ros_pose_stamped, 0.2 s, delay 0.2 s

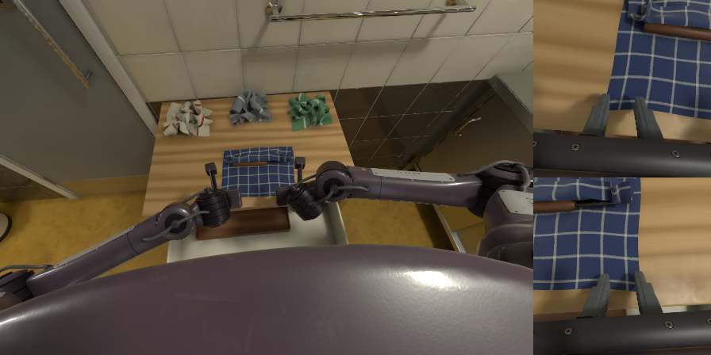R 404 -114 157, 53 0 -85, 0 -100 0, 29. L 411 90 156, 54 0 -84, 0 -100 0, 29. Base. Camera 119 -7 788, 47 -5 -88, -11 -99 0
right_pose: {position: {x: 0.4039, y: -0.1138, z: 0.1571}, orientation: {x: 0.961, y: 0.001, z: 0.278, w: 0.002}}
right_gripper: {position: 0.0293}
left_pose: {position: {x: 0.4107, y: 0.0904, z: 0.1564}, orientation: {x: 0.960, y: -0.001, z: 0.279, w: 0.001}}
left_gripper: {position: 0.0291}
base: {forward: 0.0000, left: 0.0000, turn_left: 0.000}

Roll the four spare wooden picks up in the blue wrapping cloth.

right_pose: {position: {x: 0.4048, y: -0.1147, z: 0.1442}, orientation: {x: 0.966, y: 0.000, z: 0.259, w: 0.000}}
left_pose: {position: {x: 0.4128, y: 0.0926, z: 0.1433}, orientation: {x: 0.965, y: -0.003, z: 0.261, w: -0.001}}
